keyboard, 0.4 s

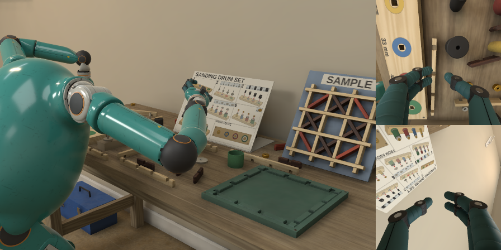R 39 276 1432, 5 -13 99, -85 -52 -2, 22, tips 0 -20 146, 12 19 146, -12 19 146. L -469 446 1784, -1 100 0, 73 0 68, 23, tips 0 20 145, 12 -19 146, -12 -19 146. Base. Camera 1320, 0 28 96, 100 0 0

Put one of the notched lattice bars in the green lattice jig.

R> a5 f47 w35 k8 e6 j24
